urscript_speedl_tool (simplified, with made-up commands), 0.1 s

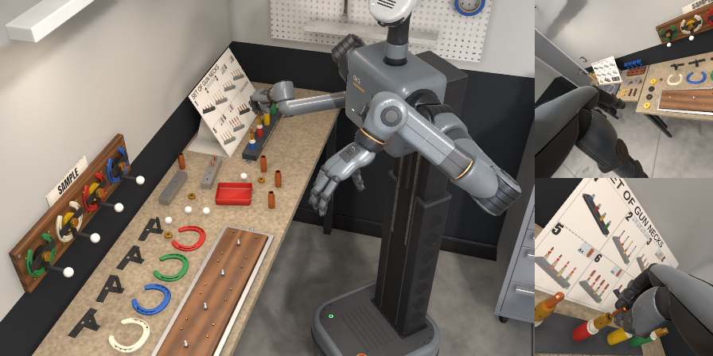R -73 1311 2061, -5 95 32, -73 -25 63, 0, tips 17 38 123, 24 58 125, 6 50 122, -14 42 57. L 130 887 1044, 0 100 0, 90 0 44, 96, tips 17 13 122, 29 -106 123, 6 -107 125, -18 -107 121. Base. Camera 2318, -2 63 78, 100 3 0

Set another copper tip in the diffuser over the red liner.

right: speedl(in_tool([0.007, 0.002, 0.012, 0.08, 0.01, -0.02]), a=5)
right: rq_move(254)
right: set_thumb([0.000, 0.000, 0.000])
right: set_index([0.000, 0.000, 0.000])
right: set_middle([0.000, 0.000, 0.000])
right: set_ring([0.000, 0.000, 0.000])
left: speedl(in_tool([0.000, 0.000, 0.000, 0.00, 0.00, 0.00]), a=5)
left: rq_move(0)
left: set_thumb([0.000, 0.000, 0.000])
left: set_index([0.000, 0.000, 0.000])
left: set_middle([0.000, 0.000, 0.000])
left: set_ring([0.000, 0.000, 0.000])
set_base([0.000, 0.000, 0.00])
